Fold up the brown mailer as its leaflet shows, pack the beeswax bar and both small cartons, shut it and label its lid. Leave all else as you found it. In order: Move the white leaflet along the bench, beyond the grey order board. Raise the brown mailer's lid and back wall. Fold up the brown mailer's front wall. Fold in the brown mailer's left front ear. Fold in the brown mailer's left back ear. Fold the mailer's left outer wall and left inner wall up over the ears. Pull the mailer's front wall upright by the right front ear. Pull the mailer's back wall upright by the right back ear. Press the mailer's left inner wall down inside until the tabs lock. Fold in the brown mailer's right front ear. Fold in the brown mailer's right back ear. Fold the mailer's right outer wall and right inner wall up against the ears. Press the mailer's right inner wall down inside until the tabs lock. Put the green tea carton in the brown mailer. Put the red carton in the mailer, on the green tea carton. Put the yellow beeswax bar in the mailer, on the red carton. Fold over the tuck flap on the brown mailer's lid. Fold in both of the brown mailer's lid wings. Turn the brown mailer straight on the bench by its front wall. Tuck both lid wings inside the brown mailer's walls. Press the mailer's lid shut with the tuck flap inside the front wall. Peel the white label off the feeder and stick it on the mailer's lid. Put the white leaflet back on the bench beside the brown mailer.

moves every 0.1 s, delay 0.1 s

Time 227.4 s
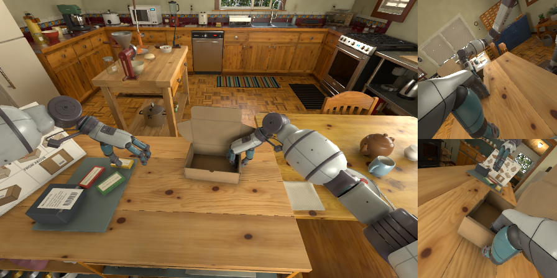C541 R530655386500600500400500510003t522548652i529572654m506572652e609613290 L419627361513599501401513502082t521493653i530391655m506391654e331564270 E509541

L445501499498519506500
L447503499499519507500
L455512499499519507500
L470527499499519507500
L484534499498517506500
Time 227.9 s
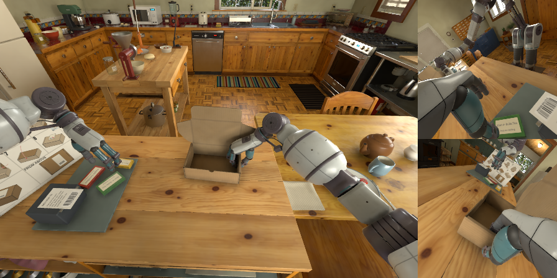C541 R530656386500600500400500510003t522548652i529572654m506572652e609613291 L393629360504600497407505535082t521493653i530391655m506391654e332564272 E509541

L494523500
hold
Rt502520492m500488493 L499501500500500502500
hold
L500501499
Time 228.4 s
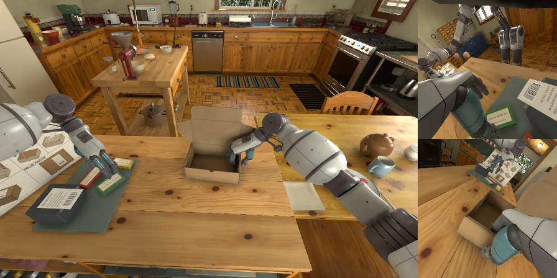C541 R530656386500600500400500510003t522548652i529572654m505571652e609613290 L390637360499600495411502546082t521493653i530391655m506391654e334568276 E509541

L500508500501502500500
L499526500502506499500
L499541499502510498500e506512506
L499544499502510499500
L499537500502507499500
